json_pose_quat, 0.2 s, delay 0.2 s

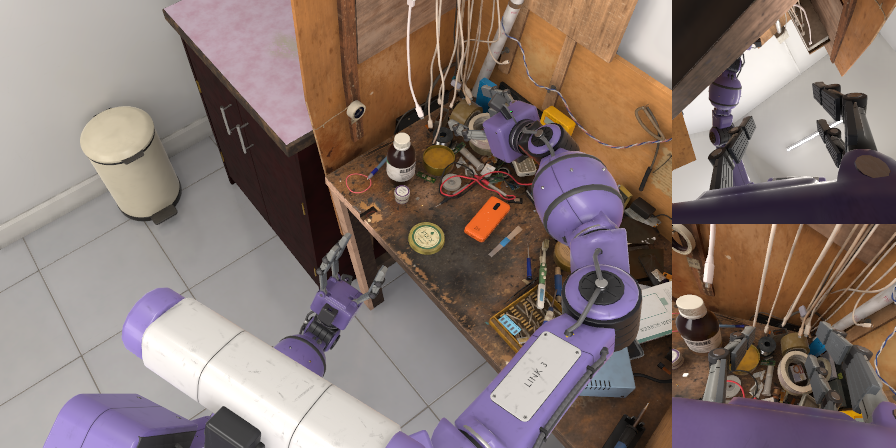R 925 -239 158, 71 52 -47, 64 -75 14, 82. L 617 -42 37, 30 -34 89, 39 90 20, 88. Camera 14 -158 1107, 53 14 -83, 16 -98 -6
{"right": {"position": [0.925, -0.239, 0.158], "rotation": [0.119, -0.791, -0.330, -0.501], "gripper": 0.082}, "left": {"position": [0.617, -0.042, 0.037], "rotation": [0.956, 0.140, 0.186, -0.179], "gripper": 0.088}}

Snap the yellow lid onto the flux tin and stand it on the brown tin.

{"right": {"position": [0.896, -0.208, 0.137], "rotation": [0.073, -0.857, -0.351, -0.371]}, "left": {"position": [0.617, -0.041, 0.037]}}
